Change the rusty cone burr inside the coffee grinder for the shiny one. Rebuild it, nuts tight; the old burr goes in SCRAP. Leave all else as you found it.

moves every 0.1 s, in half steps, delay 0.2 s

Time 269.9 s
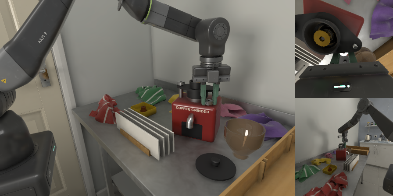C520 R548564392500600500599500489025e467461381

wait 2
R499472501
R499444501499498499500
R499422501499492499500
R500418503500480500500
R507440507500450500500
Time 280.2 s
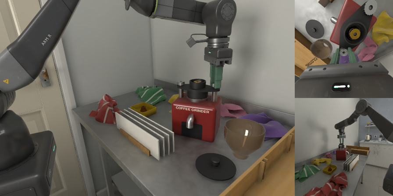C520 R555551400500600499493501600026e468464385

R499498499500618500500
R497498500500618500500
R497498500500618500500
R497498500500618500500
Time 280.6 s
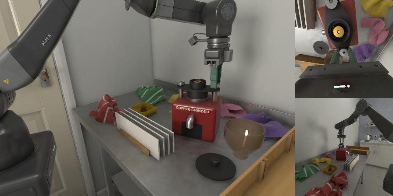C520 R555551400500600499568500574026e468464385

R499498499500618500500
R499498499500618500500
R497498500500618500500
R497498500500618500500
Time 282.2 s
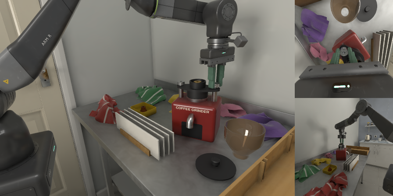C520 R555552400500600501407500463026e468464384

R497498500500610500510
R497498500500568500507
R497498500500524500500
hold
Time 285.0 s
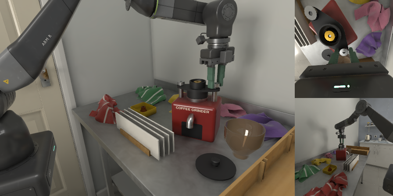C520 R555552400500600500581500558033e468464385

R499498499500390500483
R497498500500426500500
R497498500500466500500
hold
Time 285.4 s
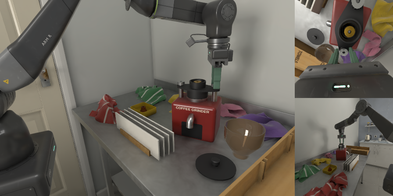C520 R555552400500600500508500600033e468464385

hold
hold
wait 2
R497498500500550500500
R497498500500598500500
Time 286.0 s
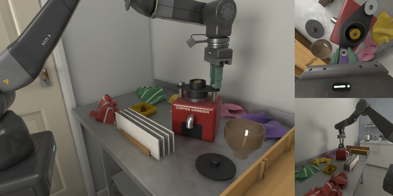C520 R555552400500600500493500600025e468464385

R497498500500616500500
R499498499500618500500
R499498499500618500500
R499498499500618500500
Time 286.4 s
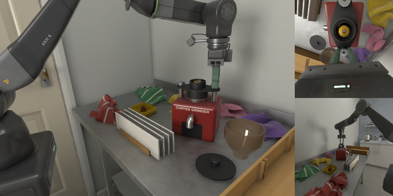C520 R555552400500600499550500587025e468464385

R497498500500618500500
R497498500499618499500
R497498500500618500500
R497498500500618500500
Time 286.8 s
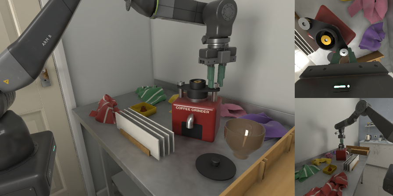C520 R555552400499600500599501515025e468464385

R497498500500618500500
R497498500500616500500
R497498500500616500500
R497498500500618500500
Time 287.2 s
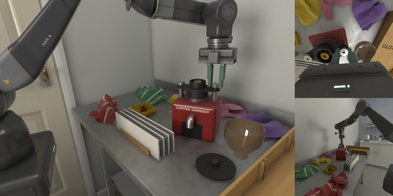C520 R555552400499600500573500432025e468464385

R497498500500618500500
R497498500500618500500
R497498500500618500500
R497498500500618500500
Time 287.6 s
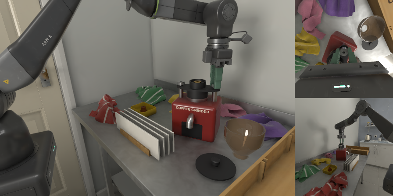C520 R555552400499600500493500400025e468464385

R497498500500618500500
R499498499500618500500
R499498499500618500500
R497498500500618500500
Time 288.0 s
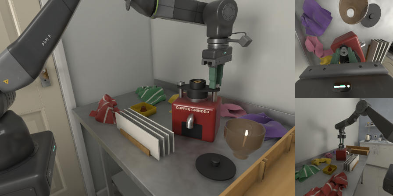C520 R555552400500600501418500443025e468464384

R497498500500618500500
R497498500500610500510
R497498500500568500508
R497498500500524500500
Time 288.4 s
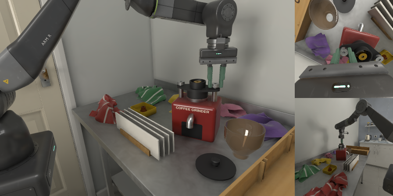C520 R555552400500600501404500529025e468464384

hold
hold
hold
R499500499500492500500
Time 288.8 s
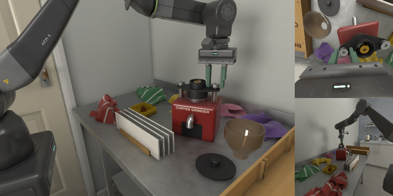C520 R555552400501600501417500556033e468464385

R499498499500450500500
R499498499500406500500
R497498500500388500500
R497498500500384500500
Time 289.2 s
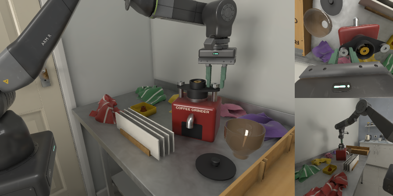C520 R555552400500600501409500542033e468464384

R499498501500384500500
R500498500500384500500
R499498499500382500500
R499498499500382500500
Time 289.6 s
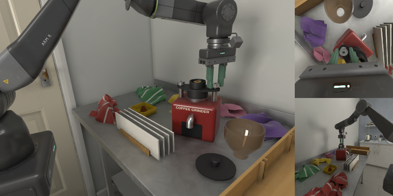C520 R555552400500600501409500458033e468464385

R497500500500384500500
R497500500500384500500
R497498500500384500500
R499498499500384500500
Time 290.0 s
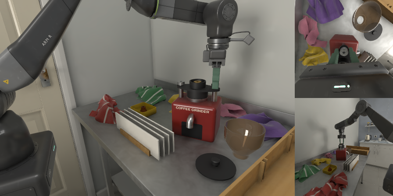C520 R555552400499600500476500403033e468465385

R499498499500384500500
R497498500500384500500
R497498500500382500500
R499498499500382500500
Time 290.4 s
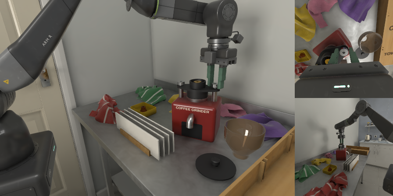C520 R555552400499600500559500420033e469465385

R499500499500384500500
R497500500500384500500
R497498500501384499500
R499496499501384499500
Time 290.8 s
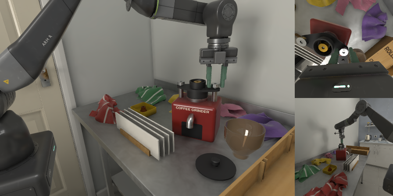C520 R555552400499600499600501496033e468465385

R499498499500384500500
R499498501500384500500
R499498501500384500500
R499498499500390500483
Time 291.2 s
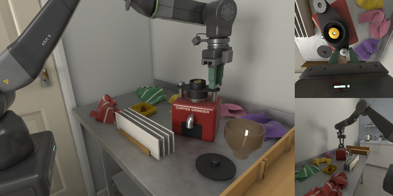C520 R555552400500600500574500567033e468464385

R499498499501426499500
R499498499501466499500
R497498500
R497498500500498500500
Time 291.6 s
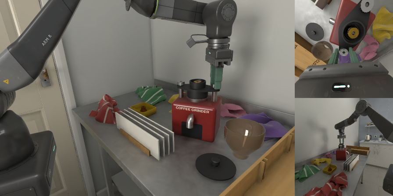C520 R555552400500600500498500600033e468464385

hold
hold
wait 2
R497498500500550500500
R497498500500600500500
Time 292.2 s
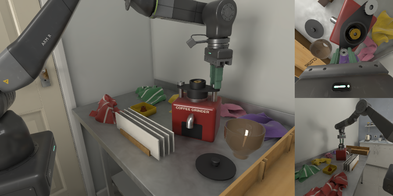C520 R555552400500600500493500600026e468464385

R497498500500616500500
R497498500500616500500
R497498500500618500500
R497498500500618500500
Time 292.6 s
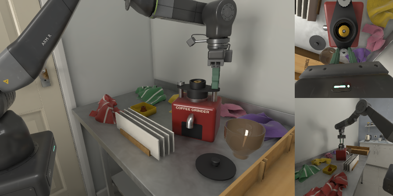C520 R555552400501600500550500587026e468464385

R497498500500618500500
R497498500500618500500
R497498500500618500500
R497498500500618500500
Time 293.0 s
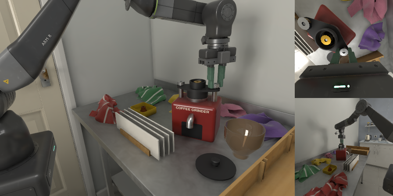C520 R555552400500600499599500515026e468464385

R497498500500618500500
R497498500500618500500
R497498500500618500500
R497498500500618500500
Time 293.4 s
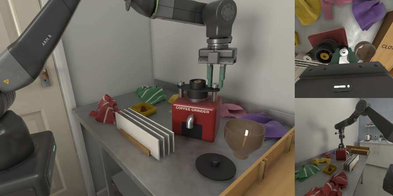C520 R555552400500600499574500432026e468464385

R497498500501618499500
R499498499501618499500
R499498499500618500500
R499498499500618500500
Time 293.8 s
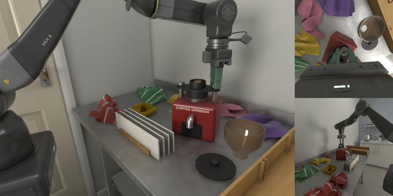C520 R555552400500600500493500400026e468464385

R497498500501618499500
R497498500501618499500
R499498499501618499500
R499498499501618499500
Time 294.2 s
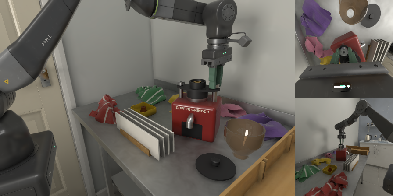C520 R555552400500600500418500443026e468464385

R499498499500616500500
R499498499500608500510
R499498499500568500507
R497498500500524500500
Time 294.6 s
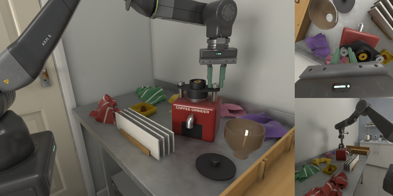C520 R555552400500600500404500528026e468464385

hold
hold
hold
R499500499500492500500
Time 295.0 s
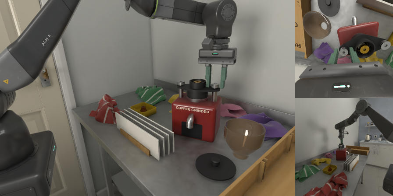C520 R555552400500600500417500556036e468464385

R499500499500452500500
R497498500500408500500
R497498500500388500500
R497498500500384500500
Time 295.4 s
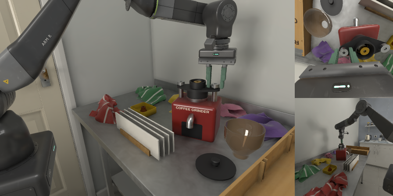C520 R555552400500600500409500542033e468464385

R499498499500382500500
R499498499501382499500
R499500499500384500500
R497500500500384500500
